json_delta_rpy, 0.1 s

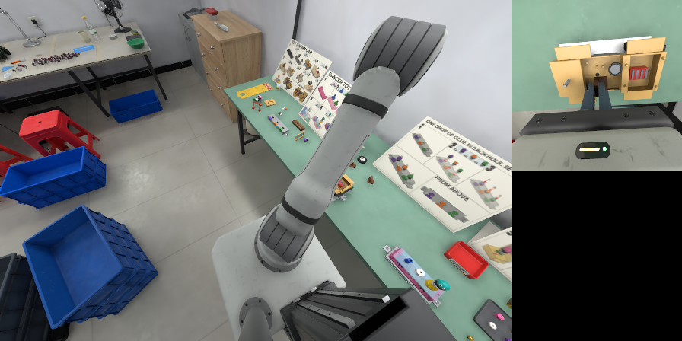R 257 -383 80, 0 -1 -100, -100 -9 0, 7. Base. Camera -12 120 757, 51 -24 -83, -42 -91 0

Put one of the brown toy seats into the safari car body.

{"arm": {"grip": 0.15}}
